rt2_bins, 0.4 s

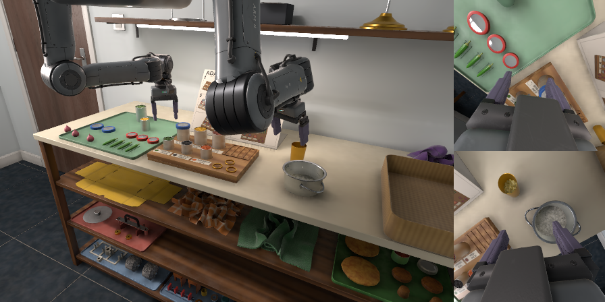R 315 -337 958, 32 -13 -94, -39 -92 0, 94. L 367 190 913, 0 0 -100, 69 -72 0, 73. Base. Camera -516 -498 1289, 82 38 -43, 43 -90 3

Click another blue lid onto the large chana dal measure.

0 128 128 128 128 128 128 0 118 211 119 128 128 139 58 128 128 128
